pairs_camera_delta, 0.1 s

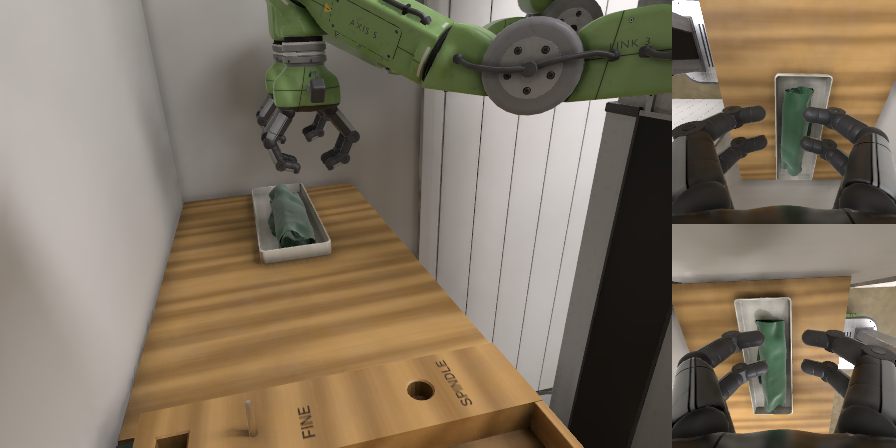R -81 -164 850, 1 87 49, 98 -11 18, 36, tips 19 -26 131, 18 26 130, -18 26 131, -18 -26 130. L -37 -83 656, 4 91 40, -98 12 -18, 36, tips 18 26 131, 18 -26 130, -18 -26 131, -18 27 130. Base. Camera 314, -5 -92 -40

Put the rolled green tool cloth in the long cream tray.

R: position x=+3 y=-5 z=-1 rotation rx=+0.2 ry=+0.2 rz=-0.7 grip=-1 thumb thumb_x=+0 thumb_y=+0 thumb_z=+0 index index_x=+0 index_y=+0 index_z=+0 middle middle_x=+0 middle_y=+0 middle_z=+0 ring ring_x=+0 ring_y=+0 ring_z=+0 | L: position x=+3 y=-5 z=-1 rotation rx=-0.2 ry=+0.3 rz=-0.5 grip=-1 thumb thumb_x=+0 thumb_y=+0 thumb_z=+0 index index_x=+0 index_y=+0 index_z=+0 middle middle_x=+0 middle_y=+0 middle_z=+0 ring ring_x=+0 ring_y=+0 ring_z=+1 | base forward=+0 left=+0 turn_left=+0.0
